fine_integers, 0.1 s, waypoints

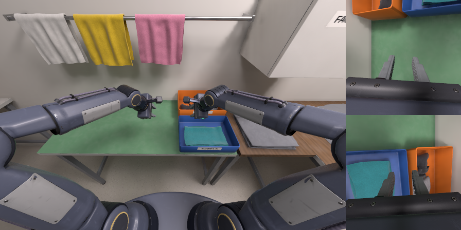R 504 -102 196, 52 23 -82, 85 0 53, 36. L 505 107 195, 51 -25 -82, -85 0 -53, 36. Base. Head 0 45. Camera 53 3 623, 71 0 -71, 0 -100 0
50369,-10150,19635,19154,20439,8047,3557,50506,10725,19460,-19111,20580,-8167,3587,0,0,0,17,7863

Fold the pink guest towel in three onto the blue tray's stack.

50379,-10236,19622,19171,20436,8067,3557,50505,10644,19477,-19096,20582,-8146,3587,71,7585,20,101,7863
